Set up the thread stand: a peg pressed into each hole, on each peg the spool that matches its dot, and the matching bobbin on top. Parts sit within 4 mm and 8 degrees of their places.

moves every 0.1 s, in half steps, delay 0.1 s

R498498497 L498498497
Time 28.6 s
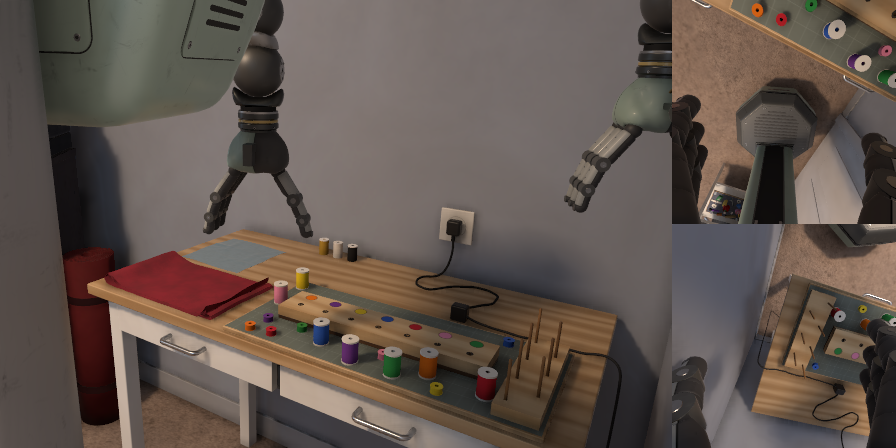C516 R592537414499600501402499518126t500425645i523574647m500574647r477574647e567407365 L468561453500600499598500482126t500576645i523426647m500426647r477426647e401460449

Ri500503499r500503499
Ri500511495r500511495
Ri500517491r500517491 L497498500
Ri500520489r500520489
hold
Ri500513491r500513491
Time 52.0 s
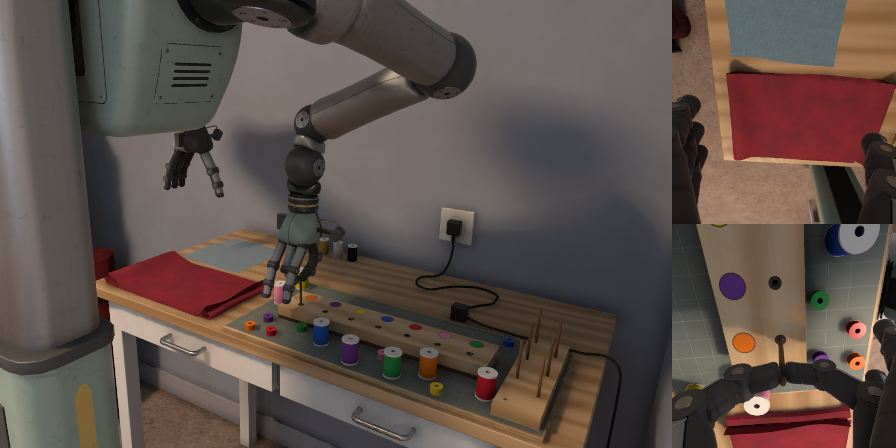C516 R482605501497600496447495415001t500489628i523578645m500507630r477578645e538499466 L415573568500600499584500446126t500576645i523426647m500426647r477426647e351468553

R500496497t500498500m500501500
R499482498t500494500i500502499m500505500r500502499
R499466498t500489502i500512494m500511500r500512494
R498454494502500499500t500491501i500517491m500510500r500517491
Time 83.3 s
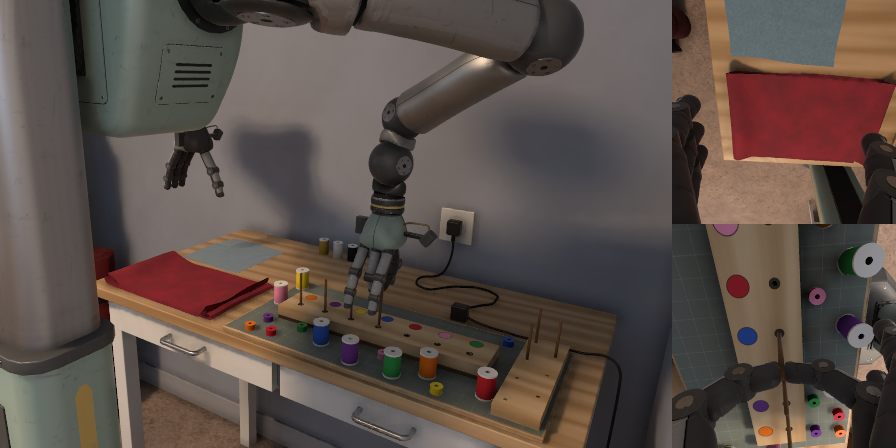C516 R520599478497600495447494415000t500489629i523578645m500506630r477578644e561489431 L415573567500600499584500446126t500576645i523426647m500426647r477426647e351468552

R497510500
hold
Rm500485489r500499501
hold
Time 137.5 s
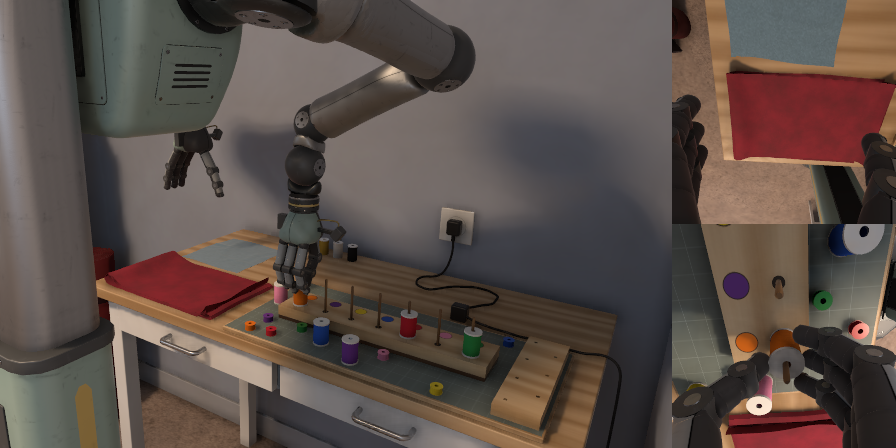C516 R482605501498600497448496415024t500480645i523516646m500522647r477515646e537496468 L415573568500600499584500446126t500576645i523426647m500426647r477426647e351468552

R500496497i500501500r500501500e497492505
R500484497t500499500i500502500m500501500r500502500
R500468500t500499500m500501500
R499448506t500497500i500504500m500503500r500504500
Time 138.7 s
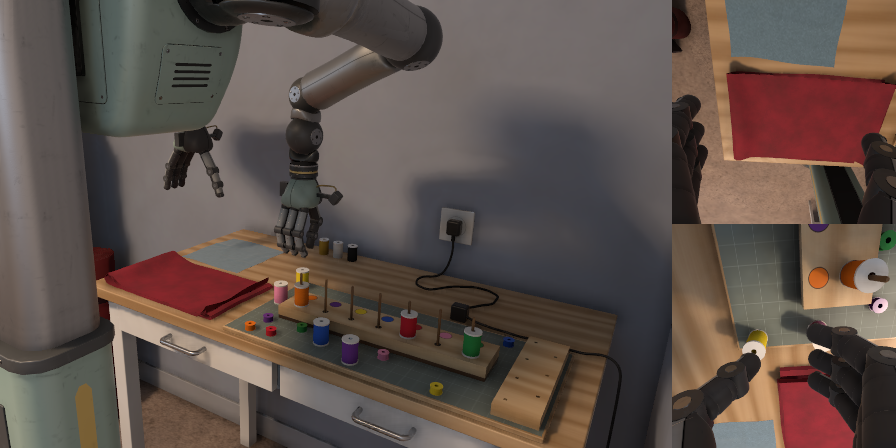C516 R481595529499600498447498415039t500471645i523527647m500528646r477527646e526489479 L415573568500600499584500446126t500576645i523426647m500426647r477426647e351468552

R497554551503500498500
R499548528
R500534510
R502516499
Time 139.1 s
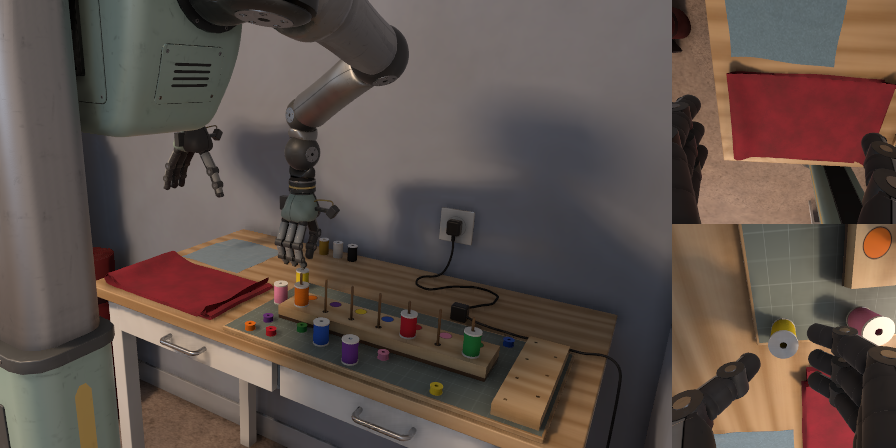C516 R480605539500600499447499415039t500471645i523527647m500528646r477527646e514495484 L415573568500600499584500446126t500576645i523426647m500426647r477426647e351468552

R502504496
hold
R500498497
R500500497t500502500i500498500m500499500r500499500
R503512498t500505500i500495500m500495500r500495500
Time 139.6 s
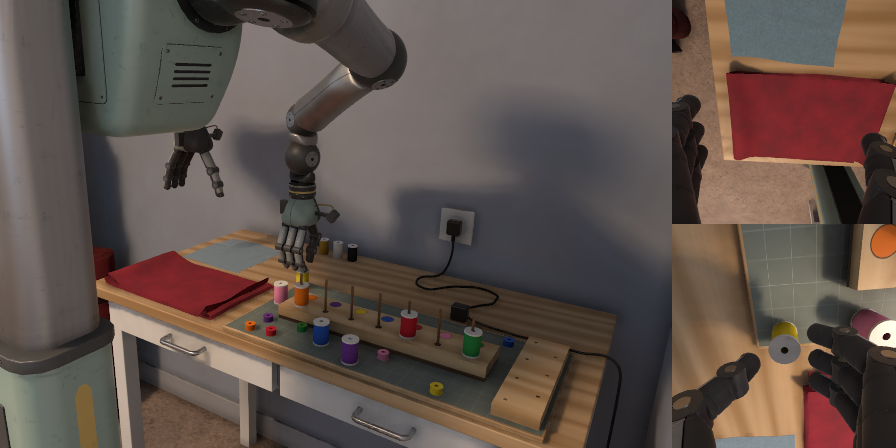C516 R480607539500600500447500415039t500471645i523527647m500528646r477527646e513497484 L415573567500600500584500446126t500576645i523426647m500426647r477426647e351468552

R505526496501500502500t500509500i500491500m500492500r500492500
R502532496t500505500i500495500m500490500r500490500
R500528497t500505500i500495500m500495500r500496500
R500516497t500500499i500496500m500501500r500496500
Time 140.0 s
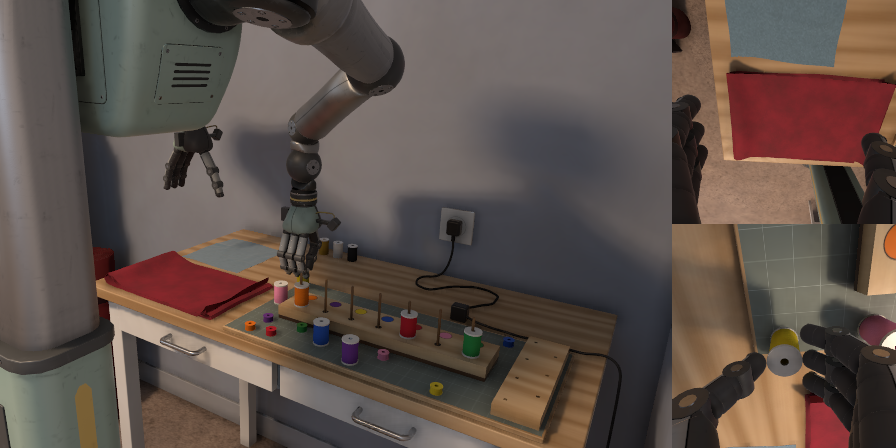C516 R481612539500600500447500415028t500477645i523521647m500522647r477521646e512500484 L415573568500600499584500446126t500576645i523426647m500426647r477426647e351468552

Rt500503499i500499500m500500499r500501500
Rt500506498i500498499m500497499r500499499
Rt500508498i500498499m500495499r500499499
R500498497t500507498
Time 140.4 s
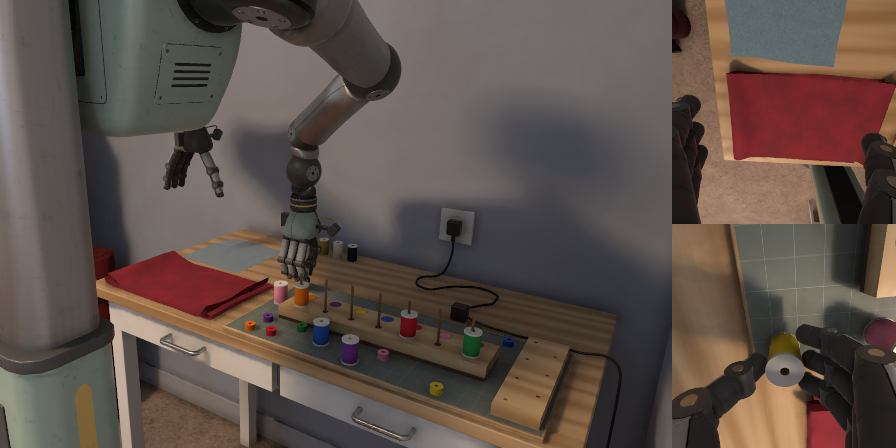C516 R481614539500600500447500415026t500478644i523519647m500522646r477519646e511501484 L415573568500600499584500446126t500576645i523426647m500426647r477426647e351468552

Rm500494499r500499500
R500490497i500498500r500499500
R500480497t500504499m500492498
R501462494r500499500e511472504
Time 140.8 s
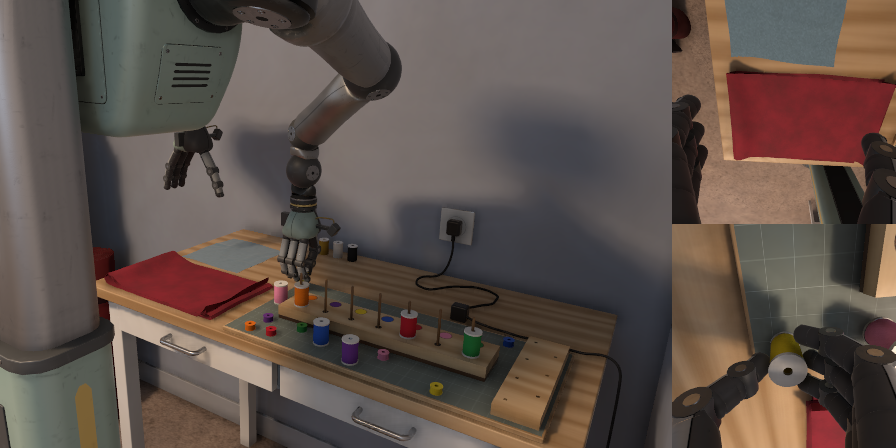C516 R481613539500600500447500415025t500480644i523517646m500523647r477517646e511501484 L415573568500600499584500446126t500576645i523426647m500426647r477426647e351468552

R504444489r500499500
R510426477
R516416462498500501500
R524426443
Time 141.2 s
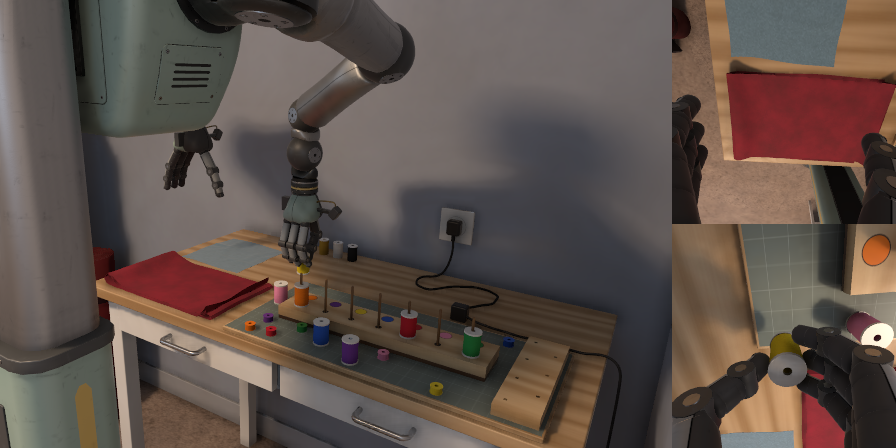C516 R482602537500600500447500415024t500480644i523515646m500522647r477516645e518493483 L415573568500600499584500446126t500576645i523426647m500426647r477426647e351468552

R529440427498500501500
R533460416
R538472409497500502500
R539486406
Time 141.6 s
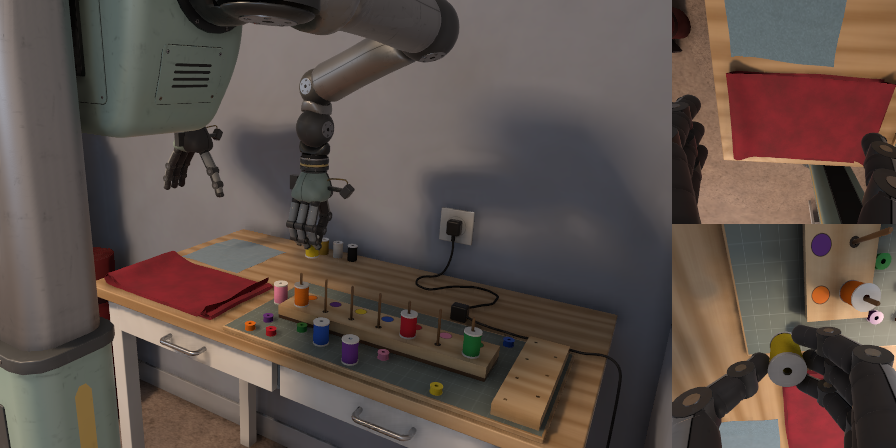C516 R488589522499600500447499415024t500480644i523515646m500522647r477516645e534485474 L415573567500600499584500446126t500576645i523426647m500426647r477426647e351468552

R537494405
R536500406498500501500e552492439
R537500405
R537500408497500502500
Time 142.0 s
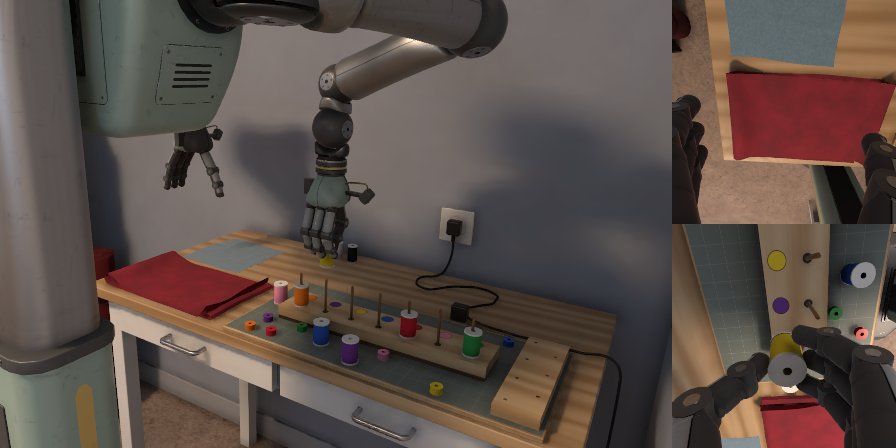C516 R496587502498600498447498415024t500480644i523515646m500522647r477516645e547483459 L415573567500600499584500446126t500576645i523426647m500426647r477426647e351468552

R536502413
R527504433
R517504456
R507502479
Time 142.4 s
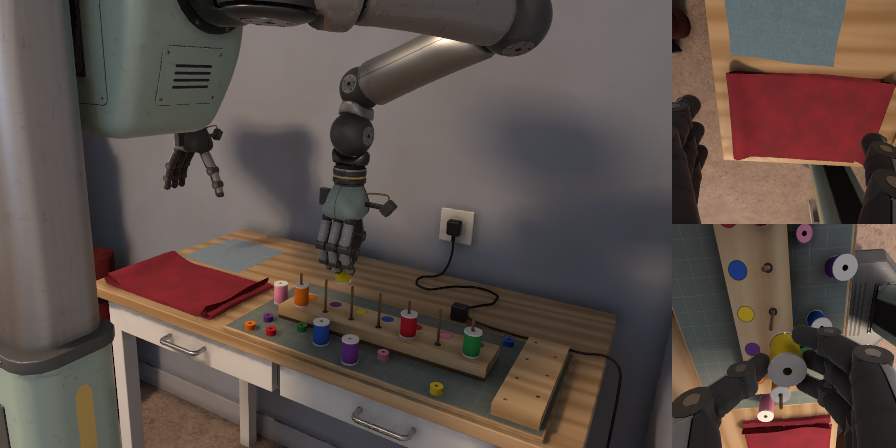C516 R503588484497600497447496415024t500480644i523515646m500522647r477516645e556483444 L415572567500600500584500446126t500576645i523426647m500426647r477426647e351468552

hold
hold
hold
R507498509
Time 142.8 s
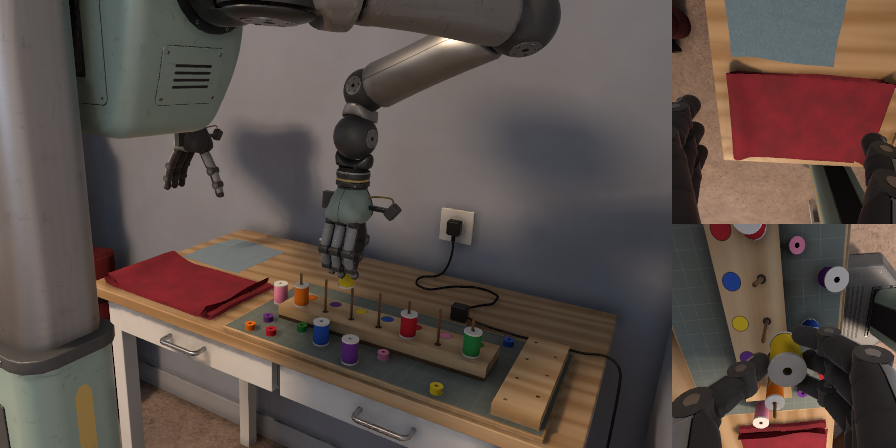C516 R504588482497600497447496415024t500480644i523515646m500522647r477516645e557483442 L415573568500600499584500446126t500576645i523426647m500426647r477426647e351468552

R516500520
R514502522
R510504515
R505506506
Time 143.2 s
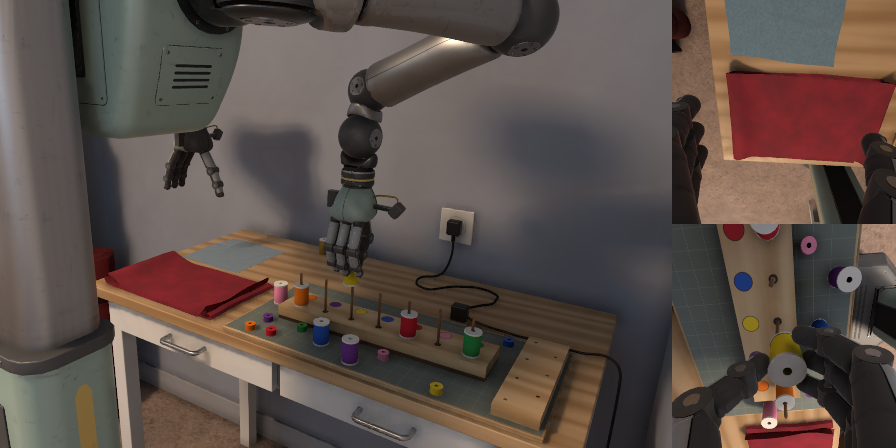C516 R507588485497600497447496415024t500480644i523515646m500522647r477516645e557483443 L415573567500600500584500446126t500576645i523426647m500426647r477426647e351468552

R500508500
R499510496
R500516497
R500528497m500491497
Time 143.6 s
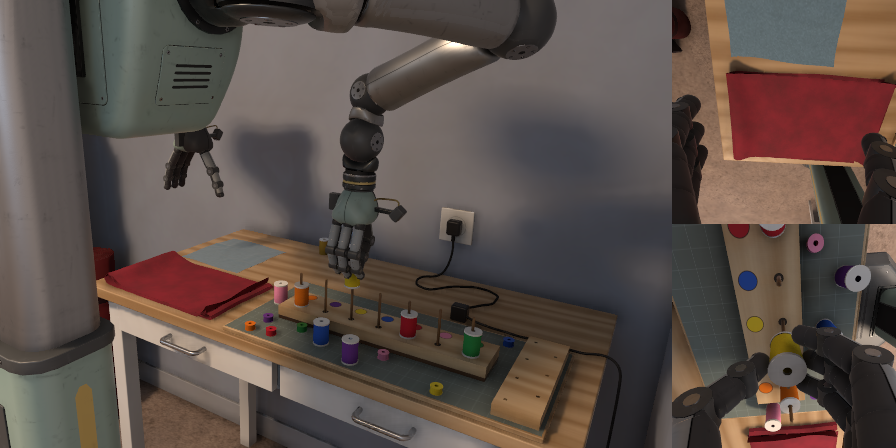C516 R507590486497600497447496415024t500480644i523515646m500522647r477516645e557484444 L415573567500600499584500446126t500576645i523426647m500426647r477426647e351468552

R499540498
R499550498500500500500
R500552497e490526510
R500544497
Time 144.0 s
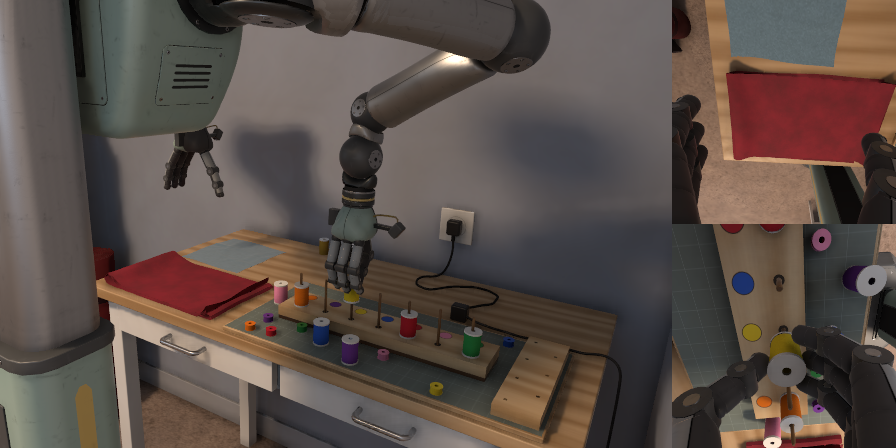C516 R507599486497600497447496415024t500480644i523515646m500522647r477516645e555489445 L415573567500600499584500446126t500576645i523426647m500426647r477426647e351468552

R500530500
R499516498
hold
hold
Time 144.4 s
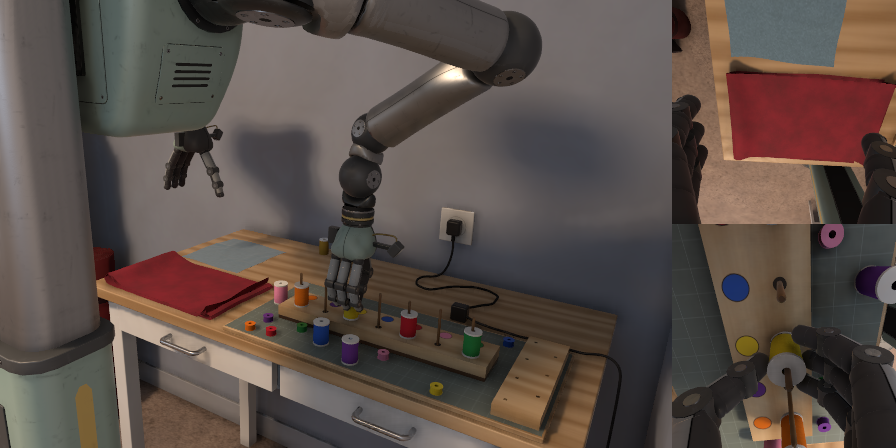C516 R508607487498600497447496415024t500480644i523515646m500522647r477516645e554493446 L415573567500600500584500446126t500576645i523426647m500426647r477426647e351468552

hold
R500498497
Rt500503499m500494498
R500500497t500501500m500498500
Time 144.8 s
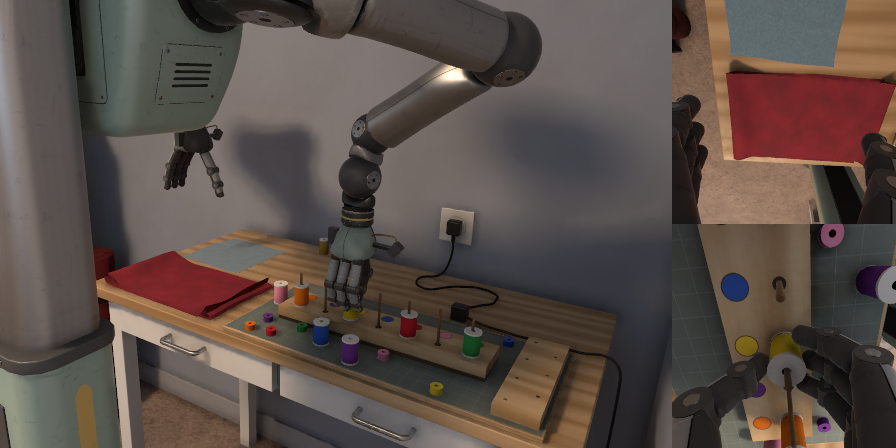C516 R508607486497600497447496415024t500480644i523515646m500522647r477516645e554493446 L415573567500600499584500446126t500576645i523426647m500426647r477426647e351468552

R500502497t500499500m500501500
Ri500501500r500501500
R499498498t500499500i500502500m500501500r500502500
R499484498t500499500
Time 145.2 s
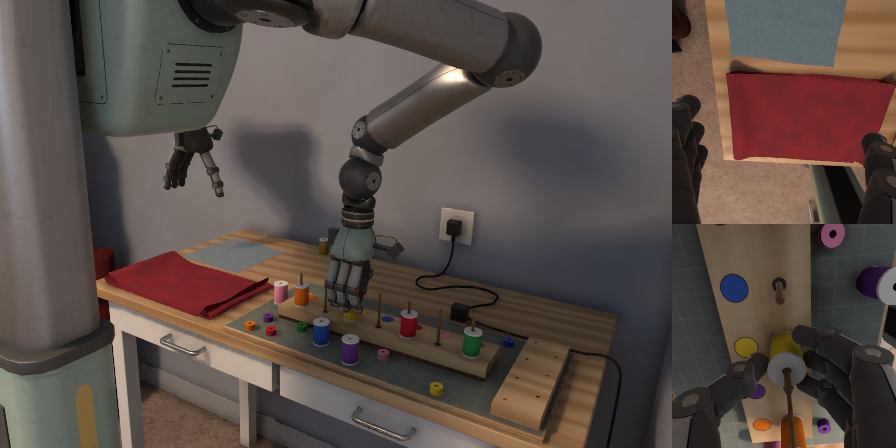C516 R508607486497600497447496415027t500478644i523516646m500523647r477516645e554493446 L415573567500600499584500446126t500576645i523426647m500426647r477426647e351468552

R499466498500498500500t500497500i500504500m500503500r500504500
R499448496500486500500t500493500i500509500m500506499r500508500
R495436491502472499500i500510501m500506500r500509501
R481440482502466499500m500503500
